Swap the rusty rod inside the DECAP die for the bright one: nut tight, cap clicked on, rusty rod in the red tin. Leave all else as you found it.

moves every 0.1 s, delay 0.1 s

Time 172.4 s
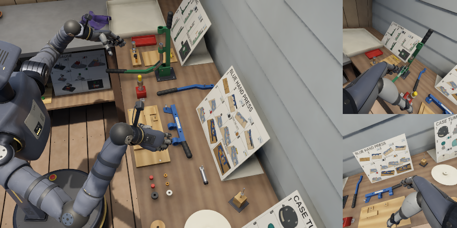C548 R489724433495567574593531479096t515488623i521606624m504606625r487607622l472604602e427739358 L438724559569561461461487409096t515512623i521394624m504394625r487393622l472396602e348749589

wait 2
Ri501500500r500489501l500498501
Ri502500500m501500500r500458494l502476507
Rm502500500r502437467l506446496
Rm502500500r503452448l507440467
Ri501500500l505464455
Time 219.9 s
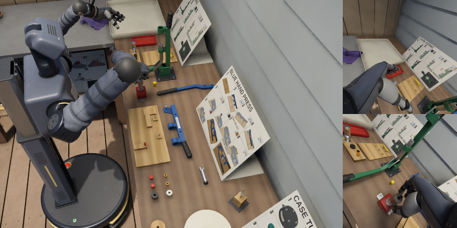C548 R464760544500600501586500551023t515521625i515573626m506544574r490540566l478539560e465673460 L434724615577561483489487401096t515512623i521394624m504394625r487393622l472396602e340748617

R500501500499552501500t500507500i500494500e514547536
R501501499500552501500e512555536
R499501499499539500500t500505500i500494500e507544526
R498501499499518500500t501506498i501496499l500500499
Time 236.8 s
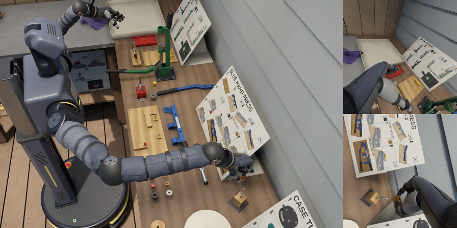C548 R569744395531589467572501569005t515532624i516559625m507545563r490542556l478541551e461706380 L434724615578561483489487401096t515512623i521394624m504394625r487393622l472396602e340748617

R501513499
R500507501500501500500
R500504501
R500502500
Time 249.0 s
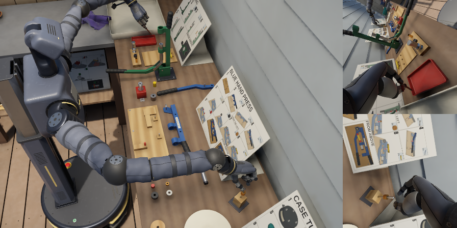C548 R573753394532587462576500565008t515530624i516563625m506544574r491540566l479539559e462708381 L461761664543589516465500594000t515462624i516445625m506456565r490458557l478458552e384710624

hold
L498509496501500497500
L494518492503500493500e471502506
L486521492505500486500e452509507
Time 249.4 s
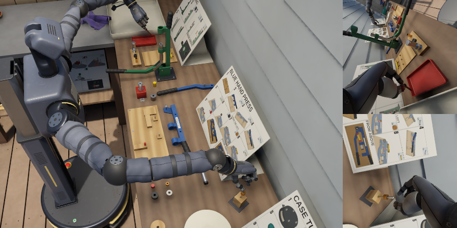C548 R573753394532587462576500565008t515530624i516563625m506544574r491540566l479539559e462708381 L461764663545588517465500594000t515462624i516445625m506456565r490458557l478458552e382711624

L481520492506500481500
L480519493506500483500
L483518494504501488500
L488518495502501494500e482508498
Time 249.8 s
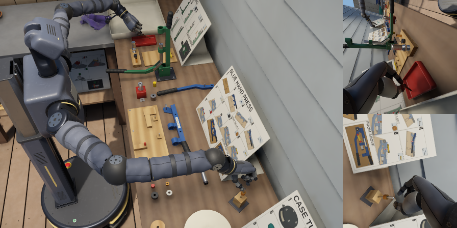C548 R572753394532587462576500565008t515530624i516563625m506544574r491540566l479539559e463708381 L455771660562575523465500594000t515462624i516445625m506456565r490458557l478458552e360717626

L491518496e492502499
L494517498e498502500
L496517499e501502500
L498514500
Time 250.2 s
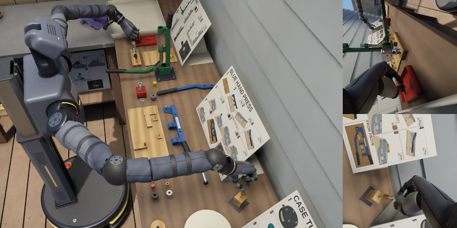C548 R573753394532587462576500565008t515530624i516563625m506544574r491540566l479539559e463708381 L451780659566571524466500594000t515461624i516445625m506456565r490458557l478458552e355720625

L499512500t500495499i501505498r500499500
L499507499t500498500i500502500r500499500
L499502499t500501500i500499500r500501500
Lt500502500i500498500r500501500
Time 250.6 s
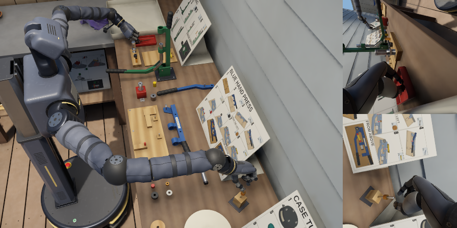C548 R573753394532587462576500565008t515530624i516563625m506544574r491540566l479539559e462708381 L451784658566571524466500594000t515462624i516444626m506456565r490458557l478458552e356720625

Lt500503499i499497499
Lt500504500i499495500
Lt500504500i499495500m500501504r500500502l500501501
R500501500 L500498500m500501505r500499504l501503503
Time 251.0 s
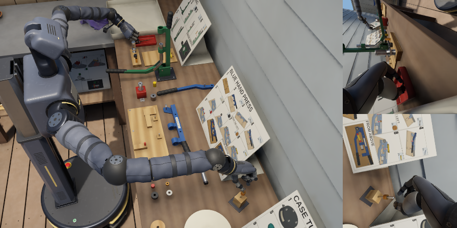C548 R573753394532587462576500565008t515530624i516563625m506544574r491540566l479539559e462708381 L450784658566571524466500594003t515466624i516440625m506456565r490459558l478458552e356720625

R501507500 L500489500t500502500i500498500m500500503r500501506l500501503
R503514499t500502500i500498500 L500479500500499500500m500500502r500500504l500500502
R503516499t500505499i500496499m500500499 L500473499499494500500m500500502l500500502
R501514500t500503500i500497500m499500500 L499471499497487502500t500505500i499496500m500500502r500500502
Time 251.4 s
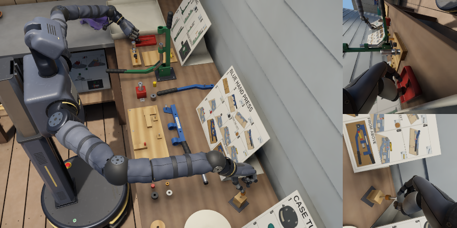C548 R573757394532587462576501565007t515531624i516562625m506544574r491540566l479539559e463709381 L450778659566571525464500593006t515468624i516438625m506457569r490459563l478460555e354720625

R500508501t500504500i500496500 L497470499495479504500t500513500i499487500m500500502l500500502
R499502500t500503500m500500501 L496469499493472505500t500520500i499480500m500500502r500500502l501500502
Rt500504500i500496500 L494468499493468505500t500525500i500476500m500500502r500501501
Rt500504500i500496500 L492468500493466505500t500526500i500475500m500500503l501500501
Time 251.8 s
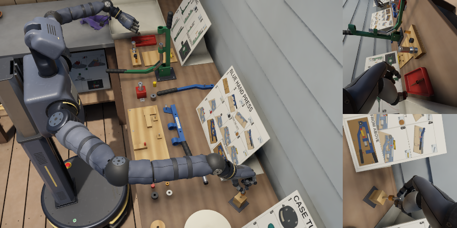C548 R573760394532587462576500565000t515536624i516558625m506544574r491540566l479539559e464710381 L449765658550577539435504576031t515484624i515421626m506457572r490459565l478461558e343727623

Rt500504500i500496500 L491468501492466505500t501524499i501478498l500500501
Rt500501500 L491468502492466505500
Rt501504498i501496498m500500499 L491468502492465505500t500506499
Rt501507497i501493497m500500497r500500497l500500497 L492468502493466505500
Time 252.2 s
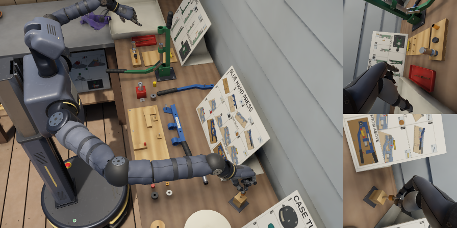C548 R573760394532587462576500565000t515537625i516555626m506544575r491540566l479539559e463710381 L444751659522585548406505534070t515512623i515398625m506457575r490460566l478461559e339730621

Rt501508497l501500497 L493473502494471504500
Rm500500497r500500497 L495480502495478504500
Rm500500497r499500497l501501498 L497489502497487502500
Rm500500497l500500498 L499496501499495501500
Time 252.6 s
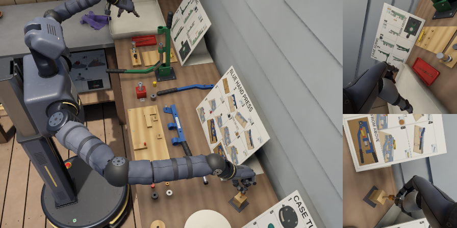C548 R573760394532587462576500565000t515538624i516555625m506544571r491540562l479539556e463710381 L440741660499589545400501496070t515512623i516398625m506457575r490460566l478461559e344725623

Rm500500497r500500497l500500498
Rm500500497l500500498
R501499500
R500489500t500507498m500500497r500501498l500501499
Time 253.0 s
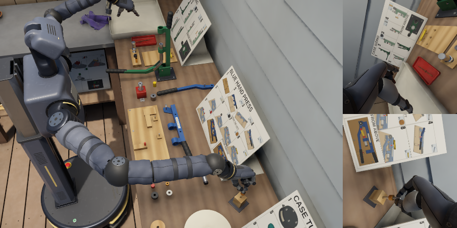C548 R573760394532587462576500565000t515538624i516555625m506544567r490540559l479540554e463710381 L440740660497589545400500494070t515512623i516398625m506457575r490460566l478461559e344724623

R500476501
R499465501500499499500e497487501
R498460502500498500500r499502499l500501499
R490466513500495500500
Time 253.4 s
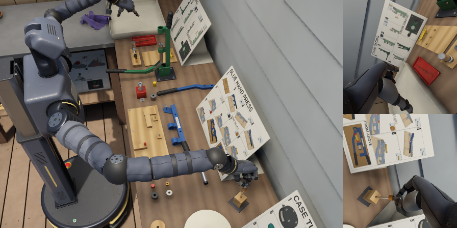C548 R573749394533587462576500565000t515538624i516555625m506544565r490541558l479541553e463707382 L440741660497589545400500494070t515512623i516398625m506457575r490460566l478461559e345724623

R480477527500491500500
R471488538500488500500
R466494545500488500500e484498486
R464498548500488501500
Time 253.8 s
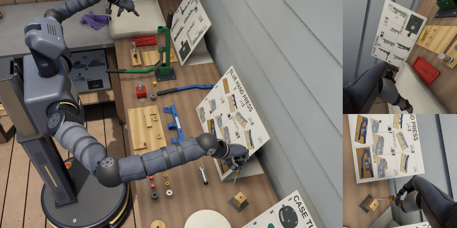C548 R564740407538586467566500576000t515538624i516555625m506544565r490543557l478541552e458705378 L440740660497589545400500494070t515512623i516398625m506457575r490460566l478461559e345724623

R464499549500488501500
R464499549501488501500
R464499549501488500500
R464499549500488501500e497496499
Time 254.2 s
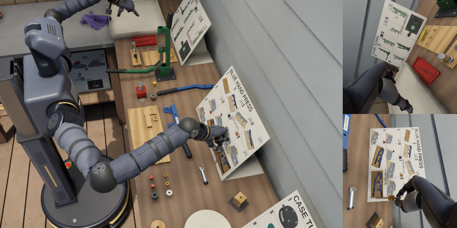C548 R548740428543586474551500586000t515538624i516555625m506544565r490543557l478541552e453706373 L440741660497589545400500494070t515512623i516398625m506457575r490460566l478461559e345724623

R464498549500488501500e500493502
R464498549501488501500e502494503
R465499549501488501500e504493505
R465499548500488500500e507490509
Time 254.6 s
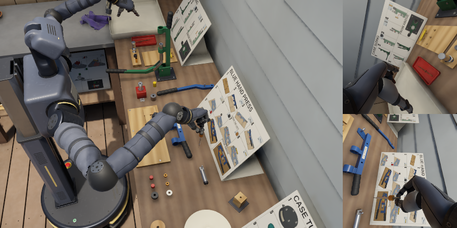C548 R533739449547586482535500594000t515538624i516555625m506544565r490543557l478541552e453704373 L440740660497589545400500494070t515512623i516398625m506457575r490460566l478461559e345724623

R465499548500488500500e508489510
R464498549501488501500e510487513
R464498548501488501500e512486517
R465498548500488500500e513484519
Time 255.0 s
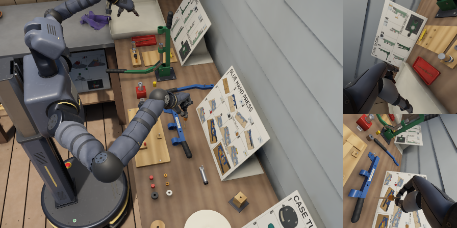C548 R517738471549587491518500598000t515538624i516555625m506544565r490543557l478541552e456699378 L440740660497589545400500494070t515512623i516398625m506457575r490460566l478461559e345724623

R465499548500488500500e514483523
R465499548500488501500e515483526
R465498548501488501500e515483529
R465498548501488500500e515483532
